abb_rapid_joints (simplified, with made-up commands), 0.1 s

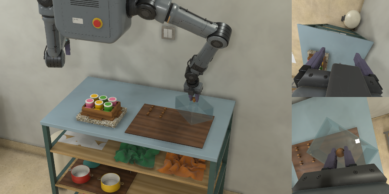R joints 26 70 -84 99 -14 -31 -80, 344 -415 154, 34 -4 -94, -10 -100 0, 25. L joints -2 3 22 105 14 -105 57, 386 417 278, 1 -1 -100, 100 3 1, 94. Torso joints 771. Base. Camera -1598 -791 1288, 82 28 -50, 32 -95 0
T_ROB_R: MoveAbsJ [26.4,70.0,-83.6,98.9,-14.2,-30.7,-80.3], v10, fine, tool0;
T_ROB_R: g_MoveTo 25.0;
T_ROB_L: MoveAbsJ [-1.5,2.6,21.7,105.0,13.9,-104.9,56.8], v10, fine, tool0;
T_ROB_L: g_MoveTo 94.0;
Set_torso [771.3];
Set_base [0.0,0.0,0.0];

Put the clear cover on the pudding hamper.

T_ROB_R: MoveAbsJ [29.1,69.7,-87.3,106.4,-13.6,-36.4,-82.0], v400, fine, tool0;
T_ROB_R: g_MoveTo 14.2;
T_ROB_L: MoveAbsJ [-1.5,2.5,21.7,105.0,13.9,-104.8,56.9], v10, fine, tool0;
Set_base [0.0,0.2,0.0];
